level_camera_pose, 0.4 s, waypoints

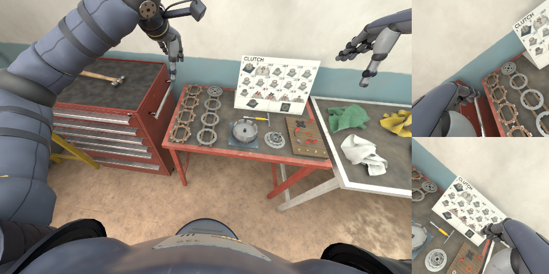R 371 202 360, 0 100 0, 8 0 100, 96, tips 15 -12 123, 21 106 124, 4 106 125, -13 107 122, -28 104 102. L -94 259 461, 0 100 0, -8 0 -100, 96, tips 15 12 123, 21 -106 124, 4 -106 125, -13 -107 122, -28 -104 102. Base. Camera 1476, 0 81 58, 100 0 0
R593551340500600500508500600096t500500500i500500500m500500500r500500500l500500500 L477565365500600500492500400096t500500500i500500500m500500500r500500500l500500500 B500500500

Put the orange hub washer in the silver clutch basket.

R593551341500600500508500600096 L477565366500600500492500400096 B579497447
